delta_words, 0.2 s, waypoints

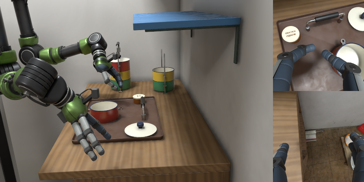R -111 348 631, 57 79 -20, -6 -21 -98, 126, tips 0 -75 146, 12 74 147, -12 74 147. L -108 354 1159, 50 83 -23, -37 -3 -93, 29, tips 0 16 145, 12 -15 147, -12 -46 147. Base. Camera 467, -2 31 95, 100 5 0

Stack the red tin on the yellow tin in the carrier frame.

R right 0i500500500m500500500 L left 22 down 10 near 41 cw 6 tipright 2 close 5t500501500m500512500 B500500500
